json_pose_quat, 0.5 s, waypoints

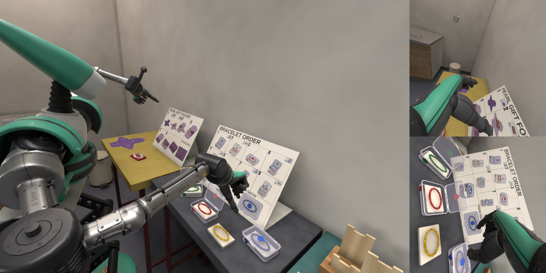R 582 -308 123, 36 -21 -91, 58 82 4, 34, tips 15 13 125, 15 80 125, 6 43 74, -10 41 66, -21 39 60. L 392 412 354, 71 41 -58, 50 -86 0, 96, tips 15 12 123, 21 -106 124, 4 -106 125, -13 -107 122, -28 -104 102. Base. Camera 294 -753 521, 34 88 -32, 94 -35 3
{"right": {"position": [0.582, -0.308, 0.123], "rotation": [0.210, 0.300, 0.929, -0.045], "gripper": 0.034, "thumb": [0.015, 0.013, 0.125], "index": [0.015, 0.080, 0.125], "middle": [0.006, 0.043, 0.074], "ring": [-0.010, 0.041, 0.066], "little": [-0.021, 0.039, 0.060]}, "left": {"position": [0.392, 0.412, 0.354], "rotation": [0.120, -0.857, -0.231, -0.445], "gripper": 0.096, "thumb": [0.015, 0.012, 0.123], "index": [0.021, -0.106, 0.124], "middle": [0.004, -0.106, 0.125], "ring": [-0.013, -0.107, 0.122], "little": [-0.028, -0.104, 0.102]}, "base": [0.000, 0.000, 0.000]}

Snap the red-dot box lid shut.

{"right": {"position": [0.583, -0.197, 0.124], "rotation": [0.193, 0.247, 0.944, -0.104], "index": [0.016, 0.081, 0.126], "middle": [0.007, 0.044, 0.073]}, "left": {"position": [0.393, 0.412, 0.354]}}
